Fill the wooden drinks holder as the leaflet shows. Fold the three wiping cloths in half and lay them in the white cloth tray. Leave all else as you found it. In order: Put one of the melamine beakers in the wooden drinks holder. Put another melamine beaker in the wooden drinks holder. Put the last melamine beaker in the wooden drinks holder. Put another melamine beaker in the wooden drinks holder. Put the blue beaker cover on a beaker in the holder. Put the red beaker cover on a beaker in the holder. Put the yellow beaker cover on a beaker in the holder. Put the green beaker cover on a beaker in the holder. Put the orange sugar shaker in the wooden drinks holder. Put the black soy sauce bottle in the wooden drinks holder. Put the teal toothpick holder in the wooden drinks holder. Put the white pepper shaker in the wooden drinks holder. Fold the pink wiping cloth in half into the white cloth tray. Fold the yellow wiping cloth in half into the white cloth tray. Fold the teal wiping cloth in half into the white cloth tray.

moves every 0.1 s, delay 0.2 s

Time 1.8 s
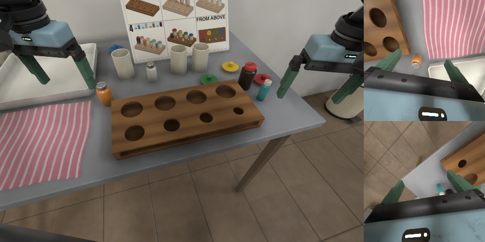C550 R571565323500600501401500516110e615544268 L432564331500600499401500515110e378541287 E509551

hold
E510498
E535493
E568486
E599479
E616475
E616476
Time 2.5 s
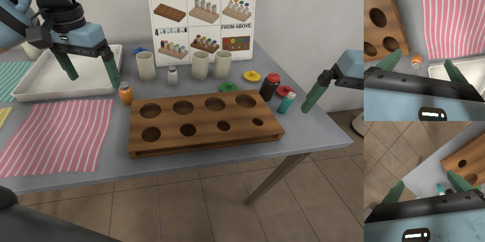C547 R591566303500600501408500538110e620544239 L457565343500600499407500538110e395542313 E522548

E597480
E563487
hold
hold
hold
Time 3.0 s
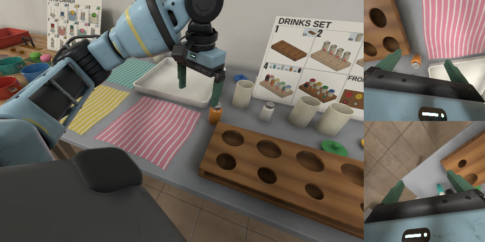C542 R614568252500600501436500576110e610546182 L513567349499600499435500576110e444544351 E550542

hold
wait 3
R500496500e500497500 L500496500e499496500
R500489500e499490500 L500489500e499489499
R500481500e498482500 L500481500e500483498
R500475500e497478501 L500476500e501479498
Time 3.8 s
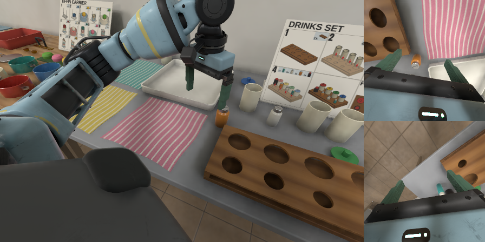C542 R614567251500600501436500577110e610546181 L514566349499600499436500576110e445543351 E550542

R500475500e497478501 L500475500e500478498
R500477500500500499500e497478500 L500476500501500499500e500478498
R500478500e497478499 L500478500e499478498
R500477500e497478499 L500478499500500500500e500477498
R500479500e497479499 L500480500e500478498
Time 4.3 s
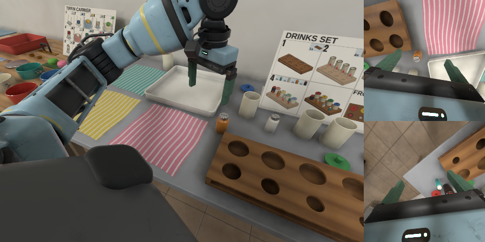C541 R616566253501600501436500577110e610544184 L516564351500600500435500576110e447542352 E550542

R500481500e497480499 L500480500e500479498
R500484500e497482499 L500483500e500481498
R500491500500500501500e497486498 L500490500e499485498
R500498500 L500498500499500501500e499492499
Le500499500
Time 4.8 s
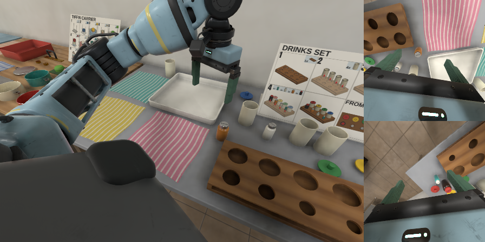C541 R619567255501600501436500577110e612545186 L519566353500600500435500576110e450543353 E550542

R500501500 L500501500
hold
hold
B501501500
B504504500
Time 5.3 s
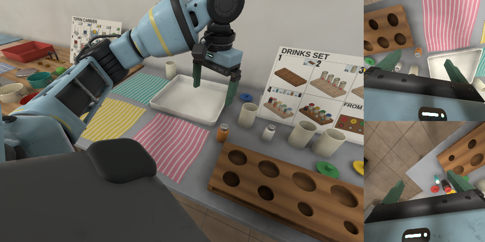C541 R619568256500600501436500577110e612547186 L519567353499600499435500576110e450544353 E550542

L500500501 B510509500
B517515500
L500501503500500500500 B523520500
B529524500
B533528499
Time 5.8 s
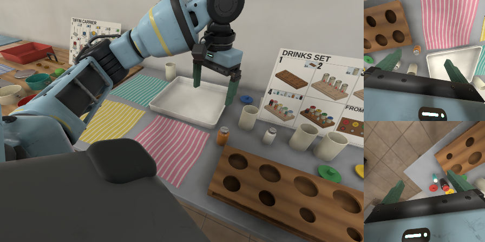C541 R619568256501600501436499577110e612547188 L519567353499600499436500576110e451544356 E550542

B536532499
B539534500
L500501501 B540535500
B540535500
B540535499
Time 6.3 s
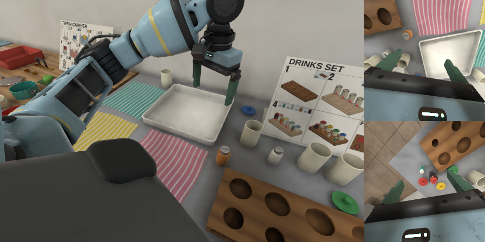C541 R619568256501600501436500577110e612547189 L519567353499600499436500576110e451544356 E550542

B539534500
B536531500
B532527500
B527523499
B521519500
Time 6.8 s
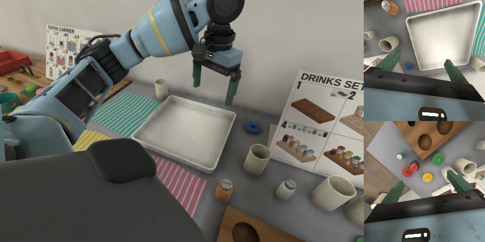C542 R619568255500600501436500577110e612547187 L519567353499600499436500576110e451544355 E550542

B515514500
B510509500
hold
hold
hold
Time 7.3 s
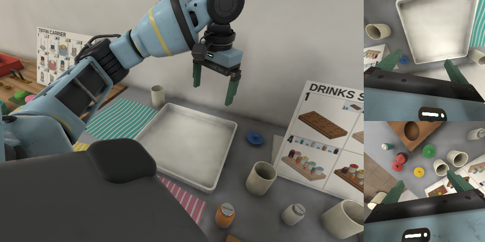C542 R619568255500600501436500577110e612547185 L519567353499600499436500576110e450544353 E550542

hold
hold
hold
hold
hold
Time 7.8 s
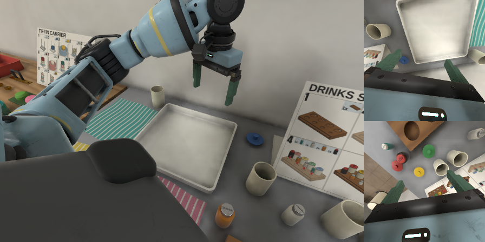C542 R619568256500600501436500577110e612547186 L519567353499600499436500576110e450544353 E550542

E497501
E479505
E449513
E416522
E393529
E387530
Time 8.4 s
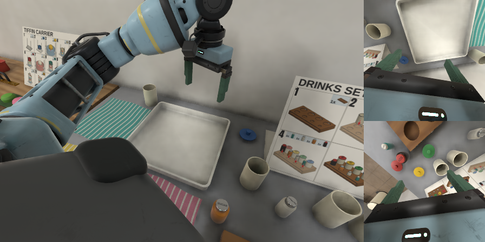C543 R615568271500600501427500568110e616546200 L504566355499600499427500568110e435543347 E543544

E401526
E433517
hold
hold
hold
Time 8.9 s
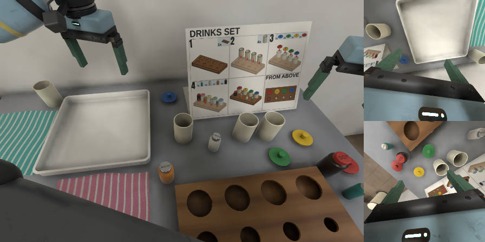C551 R579565325500600501403500523110e616543265 L441564343500600499402500522110e386540301 E513552

hold
hold
hold
R499502501500501500500 L494502501500499500500e496496497
R498505502500502500496e500497500 L486504503500498500497e489492492
R495508504500503500500e500494500 L475507506500496500500e483490486
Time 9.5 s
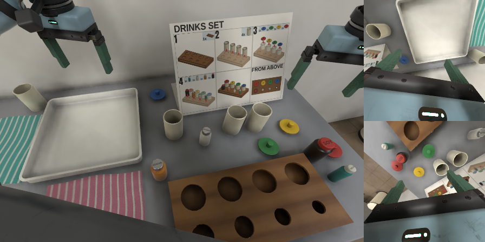C551 R578565326500600501402500522110e615543267 L438564342500600499402500520110e384540299 E512552

R494510505500505500494e499493501 L466510508500494500496e479491482
R493513506500506500500e498493502 L461511509500494500500e480497482
R492514507500506500500e498493502 L459512509501494500497
R493514507500506500500e497493503 L459512510501493500500
R493514507500506500495e496495504 L459512510500493500500
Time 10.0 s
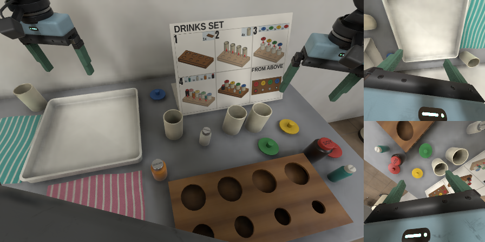C551 R574571329500600501405500531103e615540267 L420569346500600499401500511102e374537290 E512552

R493513507500505500500e496499503 L459512509500493500500
R493513507500505500497 L458512509500493500495
R493513507500506500500 L459512509501494500500
R492515507500506500497 L459513509501494501500
R493514507500506500500 L459512510500493501500
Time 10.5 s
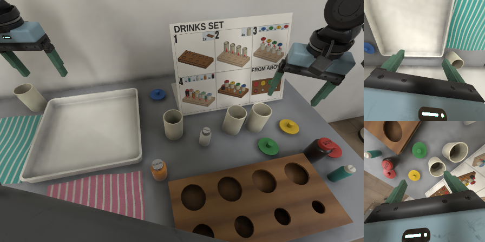C551 R570580334500600500409500542092e612540270 L395577352500600500400500496097e368540283 E512552

R493514507500506500497 L459512509500493500495
R492514507500506500500 L459512509501493500500
R492514506500506500497 L459512510501493500500
R493513506500506500500 L461514510500494501500
R493513507500505500497 L465516511500495501494
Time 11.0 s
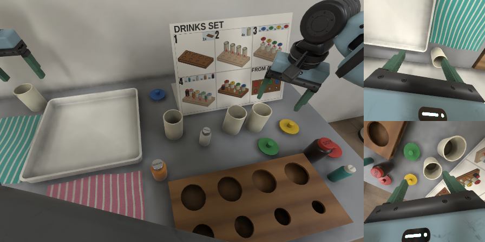C551 R566588337500600500415500552086e608544273 L373583357501600500401501483092e367541282 E512552

R493513507500505500500 L471521513e508501510
R493513506500505500500 L478525514501498500500
R496509505500504500500 L486521512
R497506503500503500500 L493514509500500501500
L498506505
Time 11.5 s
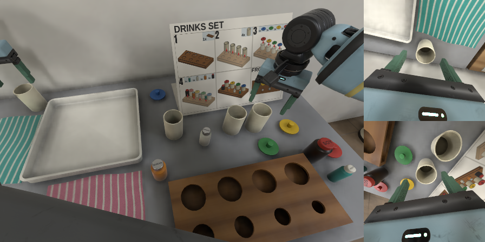C551 R563593341500600500419500559083e603547276 L360594363501600500402501478086e372543287 E512552

L500502501
hold
L500500500
R500501500 L500500501500500500497
R500504500 L500503501
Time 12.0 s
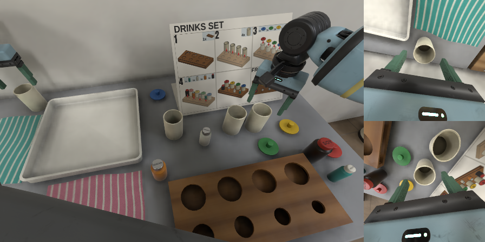C551 R563594341500600500420500560083e603548276 L360596364500600500402500479086e373544289 E512552

R500508500500500500496 L500507500
R500513500 L500513500
R500518501 L500519500501500500494
R500521501e501507498 L500521500
R500520500501499500497 L500520500
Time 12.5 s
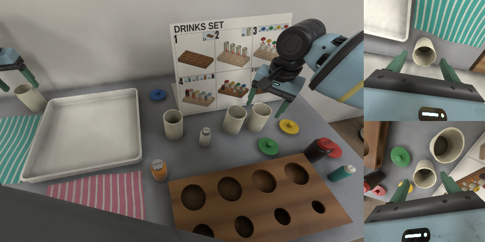C551 R563600341500600500420500560079e603551276 L360601364500600500402500479077e373546288 E512552

R500514500 L500515500
R500510500 L500509500
L500504500
hold
hold
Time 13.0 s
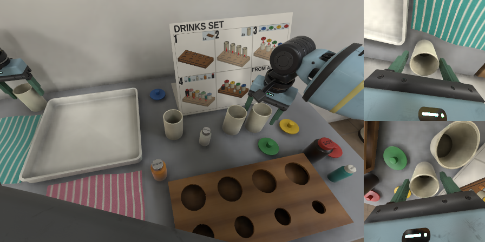C551 R563607341500600501420500560076e603553275 L360608364500600501402500479077e373548288 E512552

R500500500500500501496 L500500499500500500496
hold
R501500500500500500496 L500500500500500500496
hold
R500500500500500500496 L500500500500500500496
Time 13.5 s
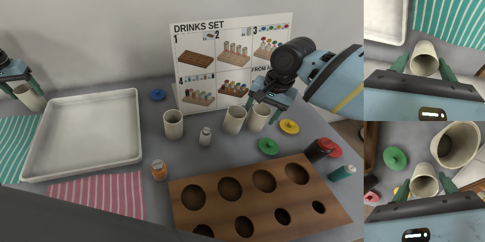C551 R563607341500600501420499560068e603553275 L360608364500600501402500479069e373548288 E512552

hold
R500500500500500500496 L500500500500500500496
hold
R500500500500500500496 L500500500500500500496
hold
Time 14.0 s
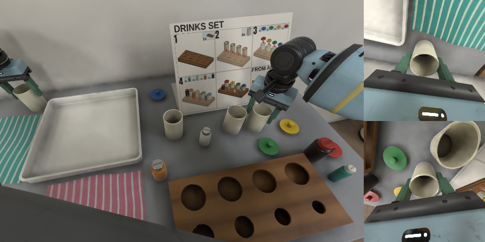C551 R563607341500600501420499559059e603553275 L360608364500600501402500479059e373548288 E512552

R500500500500500500496 L500500500500500500496
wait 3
R500498500 L500493500
R500495500 L500485499
R500489500 L501474496
R500485500499501500500 L504466494499501500500
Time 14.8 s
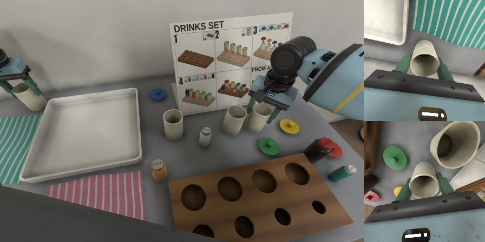C551 R563605341500600501420499559059e603553275 L360603363500600501402500479059e372547288 E512552

R500483500 L512467488499502499500
R500483500 L521473482500503499500e484489481
R500482500 L528480475500504500500
R500482499500500499500 L533485471499505500500
R500482499 L535487471499506499500
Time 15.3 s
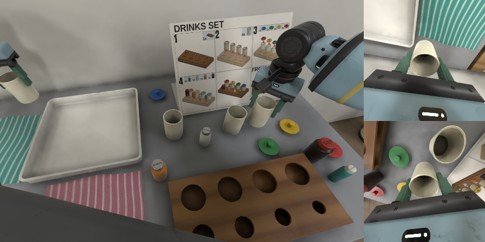C551 R563597341500600500420500560059e603549276 L368589356500600500401500483059e365542279 E512552

R500484499 L535487471499506499500
R501488496e503491499 L535489472499506499500
R503491492500499500500 L537490473500506499500
R504495487500498500500 L539493474500506499500
R504498484500497500500 L540497476499506500500
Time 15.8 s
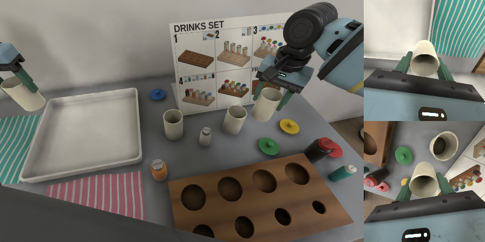C551 R563589338500600500420500559059e605544275 L389582339500600501400500496059e360541270 E512552

R505500483500497500500 L542500478499506499500
R506500484499497500500 L543501479500506499500
R505500484499497500500 L543501478500506499500
R505500483 L543501478499507500500e506497512
R505500483500498501500 L542501479499507500500
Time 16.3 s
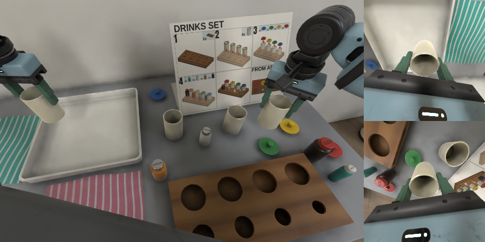C551 R566589330501600500417501555059e612545270 L410582328500600500400500506059e360541271 E512552

R505500484500497501500 L542500479500506499500
R505500484500497500500 L542501478500506499500
R505499483500497500500 L542500479500506500500
R505499483499497500500 L542500479499506500500
R505500483499498500500 L542501478499507500500
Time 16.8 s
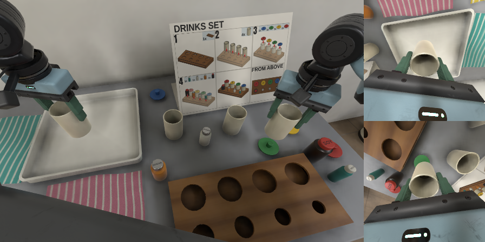C551 R569589320500600500414500550059e618546263 L435582315500600500402500519059e366541281 E512552

R505500484500498500500 L542501478500507499500
R505500484500497500500 L542500479500506499500e527498528
R506499483500497500500 L542500479500506500500
R506499483500497500500 L542500479500506500500
R505500484 L542501478500506500500
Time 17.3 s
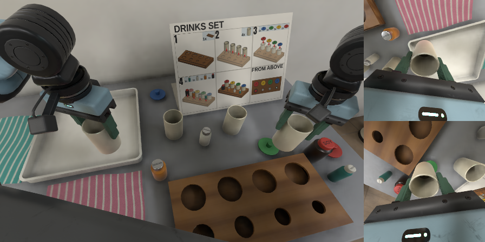C551 R572589312500600500411500546059e624547257 L456583304500600500405500530059e381542296 E512552

R505500484499498500500 L541501478499507500500
R505500483499497500500e509497487 L541500478499507499500
R505499483500497500500e509496487 L542500479500506499500
R505499484500497500500e509498486 L542500479500506500500e550495519
R505500484500497500500 L541501478500506500500
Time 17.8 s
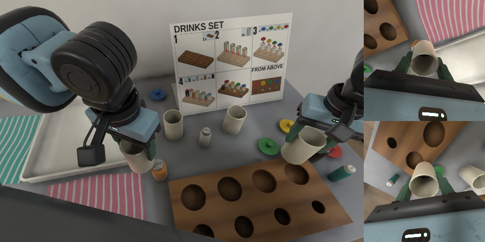C551 R575589302501600500409501541059e629546250 L481583291500600500409500542059e405541311 E512552

R505500485500498500500 L540504479500506499500
R504503486500498500500 L538510480500506499500
R502506490 L532517482500505500500
R501509494 L526523485500503500500
R501509497 L519521489500502499500
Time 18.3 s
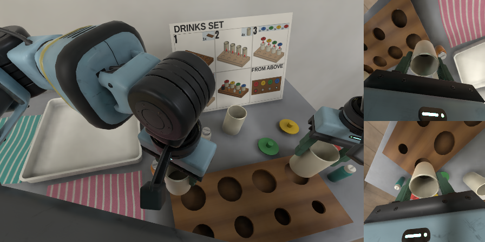C551 R576590295501600500408500538059e632546243 L499588282500600500414500551059e432543316 E512552

R500506500 L511514493500502499500
R500503500500499500500 L505506497
hold
hold
hold
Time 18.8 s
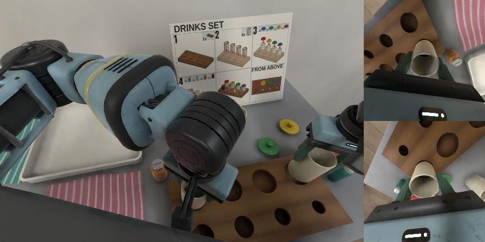C551 R577593294501600500407501537059e633548242 L505594278501600500415501553059e439547316 E512552

R500501500 L500501500
R500503501 L499503501
R500505501500500501500 L499504501500500501500
R500506501 L500504501
R501505501 L500504500
R500505500 L500505500501500500500
R499505500 L500505500
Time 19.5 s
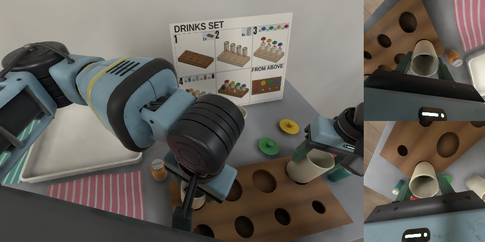C551 R577596295500600500407500537059e633549242 L505596278500600500415500553059e438548315 E512552

R500506500 L500505500
R500506500 L500505500
R500505500 L500506500
R500505500 L500506500
R500505500 L500505500
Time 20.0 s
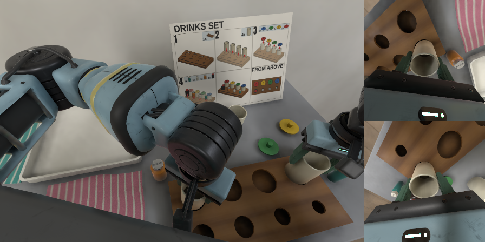C551 R577599295500600500407500537059e633550242 L505599278500600500415500553059e439550315 E512552

R500505500 L500505500
R500505500 L500505500
R500506500 L499506500
R500506500 L499506500
R500505500 L500505500
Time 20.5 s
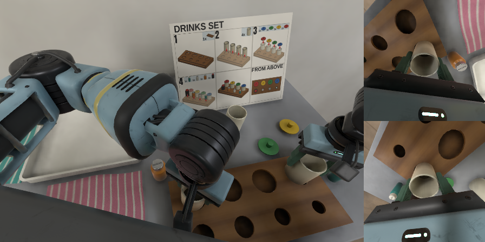C551 R577602295500600500407500537059e633552242 L505602279500600500415500553059e438552315 E512552

R500505500 L500505500
R500500500 L500500500
hold
hold
hold
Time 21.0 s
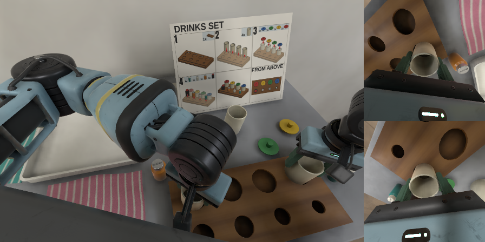C551 R577604295500600500407500537059e633552242 L505604279500600500415500553059e438552315 E512552

hold
hold
R500500499500500500516 L501499500500500500517
L501500500
L500501500
hold
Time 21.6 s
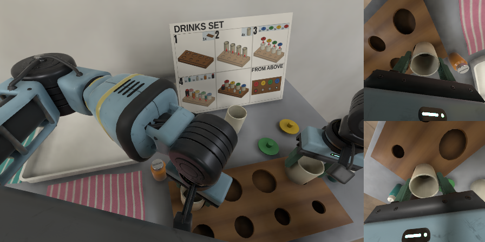C551 R577603295500600500407500537075e633552241 L505604279500600500415500553076e438552315 E512552

hold
hold
R500493500 L500493500
R500485501500500500504 L500485500500500500503
R499474502 L500474501
R497468504 L498468504499500500500
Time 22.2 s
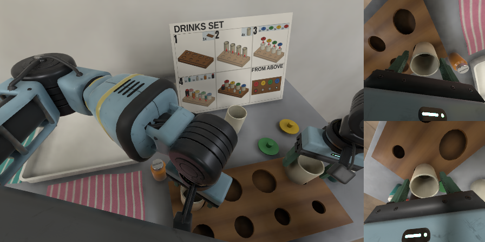C551 R577601295500600500407500537075e633551242 L505602279500600500415500553077e438551315 E512552

R491472512500497500500 L496472514499499500500
R484482521500495500500 L493482526500497500500
R477492529500493500500 L491492536500496500500
R473498534500492500500 L490498543500496500500
R472501536500492499500e472498536 L489501545500496500500
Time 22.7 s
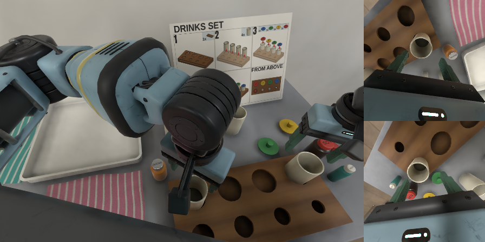C551 R572588302499600500405499533079e627547253 L503589287500600500414500551079e432544316 E512552

R472501536500492500500e470497534 L488502545500496500500
R472501536500492500500e470496531 L488502545501496500500
R472501536501492500503e467498530 L489502545501496500503
R471501536501492500500e465499528 L489501545500496500500
R472501536501492500500e464498525 L489501544500496500500
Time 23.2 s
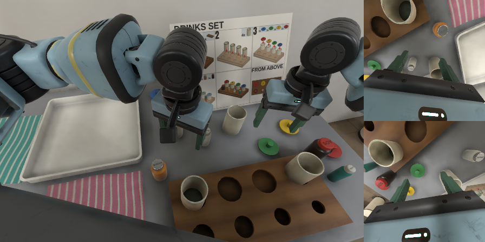C551 R555589323500600499401500516079e610546271 L496590314500600500410500543079e421545315 E512552

R476506531501492500500e468499520 L490506538501496500500
R481510525501494500500 L492510530501497500500
R488512515501497500500 L495512518501498500500
R495510507 L498511509
R499506502
